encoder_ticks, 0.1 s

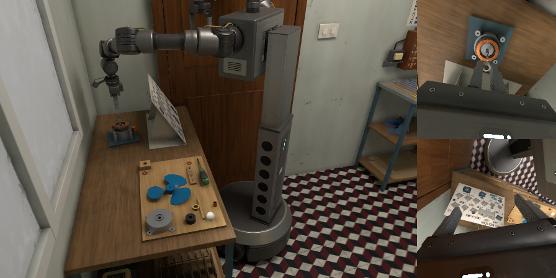R joints 145 -2 -92 109 -61 50 137, 312 44 533, -1 0 -100, -97 24 1, 110. L joints 96 41 -117 72 -70 12 -6, 589 424 196, -1 0 -100, 79 -61 -1, 15. Torso joints 849. Base. Camera -556 1379 842, 45 -73 -52, -85 -52 -2
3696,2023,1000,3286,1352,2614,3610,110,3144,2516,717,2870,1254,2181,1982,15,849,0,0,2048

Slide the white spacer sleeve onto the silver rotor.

3696,2024,1000,3287,1352,2613,3611,110,3131,2511,717,2862,1266,2175,1982,9,849,0,0,2048
